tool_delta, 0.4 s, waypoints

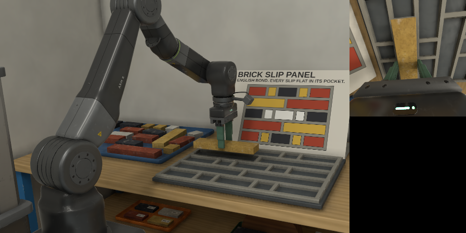R 140 372 1254, 0 100 1, -51 0 -86, 50. Base. Camera 440, -1 22 98, 100 6 0

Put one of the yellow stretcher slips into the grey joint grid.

R498499499500500500490 B500500500
